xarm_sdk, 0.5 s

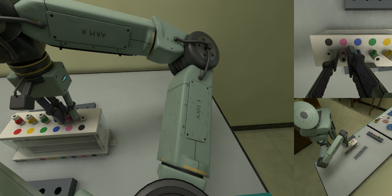R 335 329 184, 0 0 -100, -50 87 0, 20. Base. Head 26 46. Camera 228 35 481, 62 30 -72, 44 -90 0
arm.set_servo_cartesian([335.0, 328.8, 184.1, -179.9, 0.2, -150.2])
arm.set_gripper_position(145)
base.move(0.0, 0.0, 0.0)
head.move(26.0, 46.0)

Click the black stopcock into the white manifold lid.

arm.set_servo_cartesian([339.6, 338.7, 215.8, -180.0, -0.2, -156.1])
base.move(-0.1, 0.1, 0.0)
